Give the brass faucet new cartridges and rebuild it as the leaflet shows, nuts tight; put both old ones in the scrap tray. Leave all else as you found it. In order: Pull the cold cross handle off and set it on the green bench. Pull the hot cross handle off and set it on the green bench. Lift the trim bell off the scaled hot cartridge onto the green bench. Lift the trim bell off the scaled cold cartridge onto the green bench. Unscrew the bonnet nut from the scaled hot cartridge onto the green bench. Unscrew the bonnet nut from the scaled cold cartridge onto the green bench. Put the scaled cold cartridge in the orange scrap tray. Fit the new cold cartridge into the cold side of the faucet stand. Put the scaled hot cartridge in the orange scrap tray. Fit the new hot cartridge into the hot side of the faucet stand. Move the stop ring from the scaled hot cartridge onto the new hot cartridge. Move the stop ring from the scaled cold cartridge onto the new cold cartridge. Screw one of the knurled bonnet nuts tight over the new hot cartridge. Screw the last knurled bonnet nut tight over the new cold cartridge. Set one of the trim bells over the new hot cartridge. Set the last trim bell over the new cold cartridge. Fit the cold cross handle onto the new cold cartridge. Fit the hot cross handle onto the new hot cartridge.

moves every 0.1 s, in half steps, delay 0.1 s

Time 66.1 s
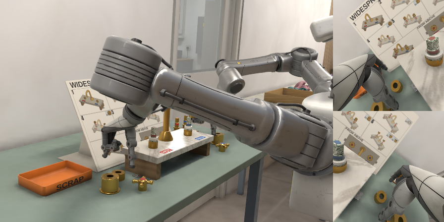C512 R539590602499600501419499559061t510497634i516602635m506547580r489543571e639519619 L470589507499600501581501441064t510503634i516394636m507453581r489457571e483515407

R500492515503502503500t502510500i500490500 L510454514503500503500t502491500i500509500
R498490518503500503500t502511500i500489500 L515448524501500503500t502491500i500510500
R497490522503500503500t502510500i500489500 L522444536501500504500t502490500i500510500
R496490526t502511500i500489500 L524442548t502490500i500510500
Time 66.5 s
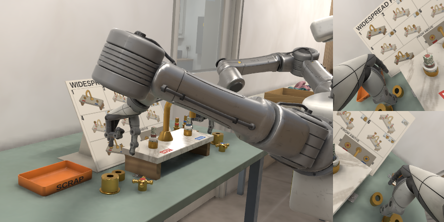C512 R538589606497600503419496559039t512512634i516587635m506547580r489543571e641520619 L473578512497600503580504441043t512489634i516409636m507453581r489457571e484511410

R495488530501502503500t502510500i500490500 L526444555501500503500t502490500i500510500e501470557
R494486532t501509500i500490500 L530446558t502491500i500511500e501468561
R493484535t501507500 L532448559t501492500i500511500
R493484540t501507500i500495500 L533450559t501493500
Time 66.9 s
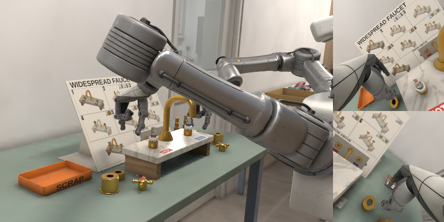C512 R537587612496600503420495560023t514522634i516576636m506547580r489543571e642520619 L478569522496600503580505441026t514479634i516421636m507453581r489457571e485506419

R493484542 L531452560t501492500i500506499
R492482544500502500500t500502500i500494499r500500499 L531450560t500501500i500504499
R492482544t500499500i500498500r500500501 L530452558t500497499i501509498m500500498r500500499
R491482541t500502500i499498500r500500501 L532452559t500499500i500502500m500500499r500500501
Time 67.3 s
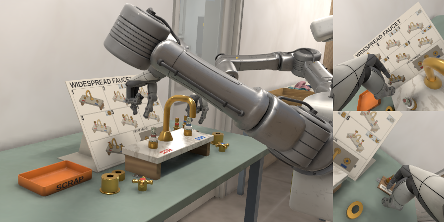C512 R535583622497600503420496560015t515527634i517570635m506547580r489543571e642520619 L485558537496600503581505441016t515474634i517430635m507453580r489457571e486500435

R491482541501502503500t501504500 L533454559t500496501r500500501
R491482541t500501500i500499500 L537456560t500497501m500500501e523476566
R490482543t500504499i501494498m500500499r500500498 L539460561t500497499i500503499r500500499e525476567
R491482541500502500500t500501500i500499500m500500501r500500499 L544464558t500499499i499500500r500500499
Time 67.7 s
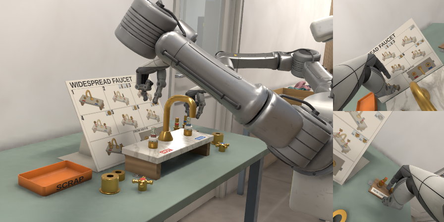C512 R533580630496600503421495561013t515529634i516570635m506547580r489543572e642521619 L491550548496600503580505441012t515470635i517430635m507453580r489457572e489496445

R491482541t500501500i500499500m500500501 L549474556
R491482541t500505499i500496499m500500499r500500499 L555486551
R492482539502502501500t500500501i500502500m500501500r500500501 L557500544r500500501
R493484535t500499501m500500501r500500501 L560510536
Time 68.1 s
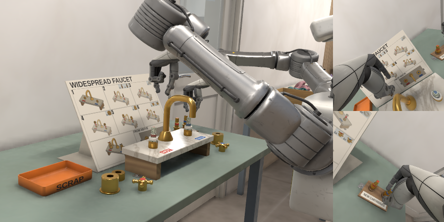C512 R531577639496600503421495562007t516533633i517566634m507547579r489543570e640521619 L501546560496600503581505441012t515469634i516430635m507453580r489457571e495492459

R492488531i499504501m500500501 L564524529
R493492529 L564534523
R494496525 L565542521
R495498522500502500500e485502500 L562544518
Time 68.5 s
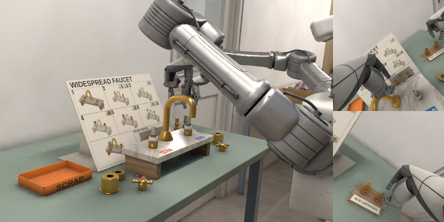C512 R529575647496600503422495562012t515531635i516570635m507547581r489543572e638523620 L516553567496600503580505441012t515469634i516430635m507453580r489457572e501492471

R496502518e487502500 L550548514
R498506514 L535550507
R497512510 L520552502
R499516504 L509554499
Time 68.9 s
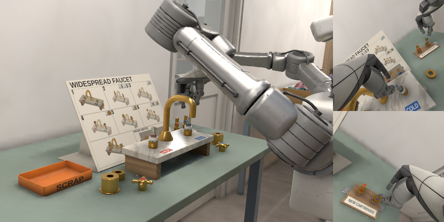C512 R529577651496600503422496563012t515531635i516570635m507547580r489543572e636523620 L524563569495600503581505441012t515469634i516430635m507453580r489457572e503495479

R500514500 L503548499t500497501i500504501e497518516
R501512498 L501538498
R501508498 L501526496t501496500i501505500
R501504498 L501518496t501494500i501506500
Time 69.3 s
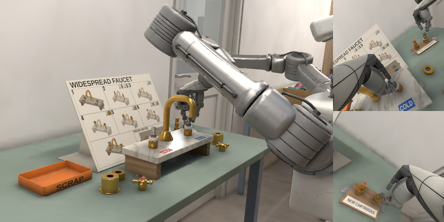C512 R529580651496600503422495563012t515531635i516570635m507547580r489543572e636524620 L524571570496600503581505441008t516467635i516433636m507453580r489457572e503497481

R499502496 Li501507500
Lt500498500i500506500
R501498496 Lt500497499i500505498r500500499
L499498497t501492497i502508496m500500498r500500498
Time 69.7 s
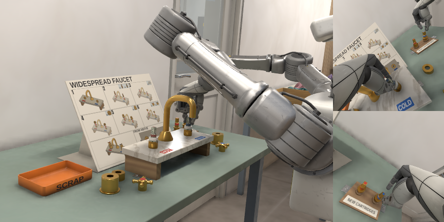C512 R528581651496600503423495563012t515531635i516570635m507547580r489543572e636524620 L524573570495600503580505441003t516464635i517438637m507453580r489457572e503498482

Lt501492497m500500496r500500497
L501496496t501490498i501509498r500500497
L501496496t501490498i501509498m500500497r500500497
Lt501489497i501511497m500500497r500500497
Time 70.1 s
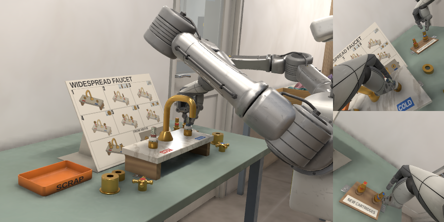C512 R529581651496600503422495563012t515531635i516570635m507547580r489543572e636524620 L524573569496600503580505441001t516463635i517439636m507453576r489457568e503498481

Lt501488496i502512496m500500497r500500497
Lt501487496i502513496m500500497r500500497
Lt501486495i502514495m500500497r500499497
Lt501486496m500500497r500499497
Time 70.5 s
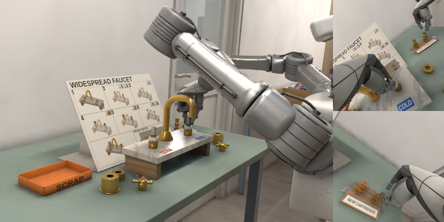C512 R529581651496600503422495563012t515531635i516570635m507547580r489543572e636524620 L524573570496600503580505441000t516463634i517440636m507452572r489456564e502498481

L499496496t501486496m500500497
R499496496 Lt501486496m500499497r500499498
Lt501486495i502513495
Lt501486495r500498499
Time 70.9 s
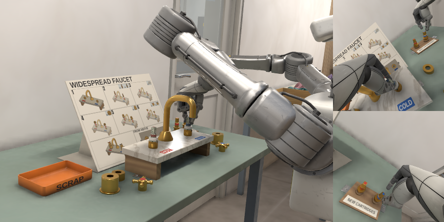C512 R528581651496600503423495563012t515531635i516570635m507547580r489543572e636524620 L524572569496600503580505441001t516463635i517440636m507452569r489455561e502498481

Lt501486495m500500499
Lt501486495
R499502497 L501492498t501486496
R496510499 L501482496t501486496
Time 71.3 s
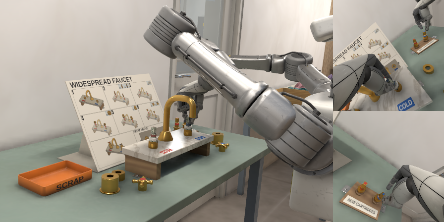C512 R528581651496600503422495563012t515531635i516570635m507547580r489543572e636524620 L524572569496600503580505441001t516463634i517440636m507451568r489453561e502498481

R496522499t501505500i500496500 L501470496t501486496
R499532497t501506500i500495500 L501460496t501485496
R501534498t501506500i501495500 L499450497t501485496
R501528498t501505500i501495500 L493442496t501485495
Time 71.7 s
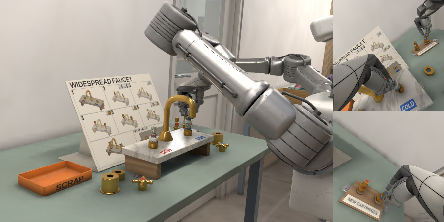C512 R528587651496600503422495563004t516536635i517566636m507547580r489543572e635527621 L524565569496600503580505441001t516463635i517440636m507451568r489453561e503495479

R501516496t501505500i501495500 L478440491t501486495
Rt500501500i500495500 L456442486t501486495
Rt500504498i500496498m500500499r500500499 L431450480t501486495
Rt501510496i501491496m500500497r500500497 L409460475t501486495
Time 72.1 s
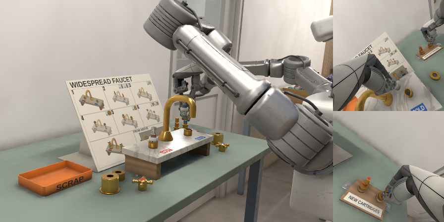C512 R528589651496600503423495563001t516538635i517563636m507547580r489543572e635528621 L517554568495600503580505441001t516463634i517440636m507451568r489453561e502492474

R501498498t501515495i502488495m500500496 L399468469t501486496
R501494498t501513496r500500497 L397474461t501486496
Rt501513496m500500497r500500497 L400480451t501486496
Rt501513496m500500497r500500497 L405488442t501486495
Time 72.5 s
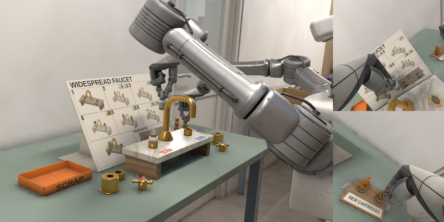C512 R528589651496600503422495563000t517539634i517562635m507547577r489543568e635528621 L497549562496600503580505441001t516463634i517440636m507451568r489453561e495494462

Rt501513496m500500497r500500497 L410496435t501486495e471518428
Rt501512496m500500497r500501497 L414504428t501486496e474520424
Rt501512496m500500497r500501497 L417508425t501486496e475524422
Rt501512496m500500497r500501497 L419514419500498500500t501486496e477528421
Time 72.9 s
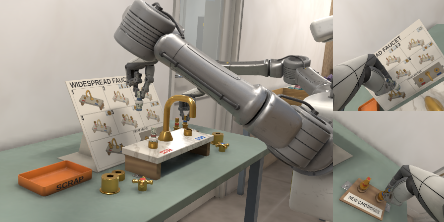C512 R528589651496600503422495563000t517539634i517562635m507548573r489544564e635528621 L478549549496600503580505441001t516463634i517440636m507451568r489453561e489498447

Rt501512496m500500497 L424518417t501485496e482528420
Rt501512496m500500497r500501498 L426518415t501486495i502512495e485530422
Rt501512496m500501497 L426516417t501486495e489530425
Rt501512496r500502499 L426518417t501486495e492530426
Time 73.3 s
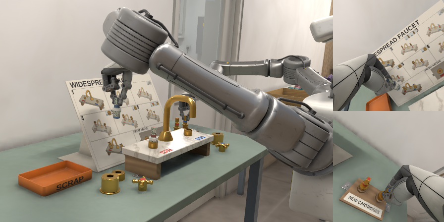C512 R528589651496600503422495563000t517539634i517562635m507548569r489545561e635528621 L460553530496600503581505441001t516463634i517440636m507451568r489453561e484505425

Rt501512496 L425520415t501486496e496530429
Rt501512496 L426520415t501486496e498532434
Rt501512496 L426518415t501486496e501530437
Rt501512496 L426518417t501486496e503528444
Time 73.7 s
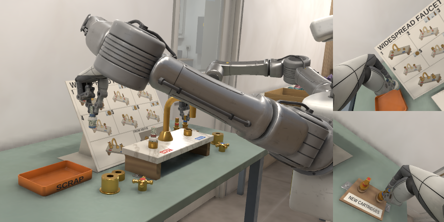C512 R528589651496600503422495563000t517539634i517562635m507549568r489547560e635528621 L446557515496600503581505441001t516463634i517440635m507451568r489453561e484509414

Rt501512496 L428522418t501486496e504530449
Rt501512496 L429530420t501486496e505532453
Rt500512496 L432540423t501486496e502532461
Rt500512496 L440554432t501486496e500534468
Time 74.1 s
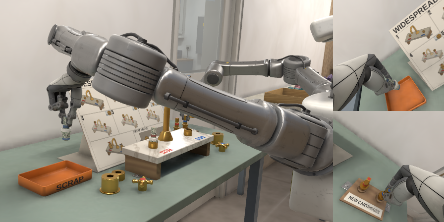C512 R528589651496600503422495563000t517539634i517562635m507549568r489547560e635528621 L431562499496600503581505441001t516462635i517439635m507451568r489453561e485515402

Rt500512496 L456562448t501486495e499530479
Rt500512496 L471564465t501486495e498524487
Rt500512496 L487554483t501486495
Rt500512496 L496538492t501486496
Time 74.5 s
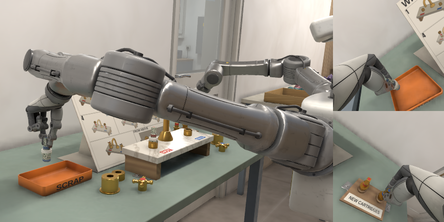C512 R527589651496600503422495563000t517539634i517562635m507549568r489547560e635528621 L422575490496600503581505441001t516462634i517439636m507451568r489453561e486521396

Rt500512496 L501522496t501486496
Rt500512496 Lt501486496
Rt500512496 Lt501486496
Rt500512496 Lt501486495
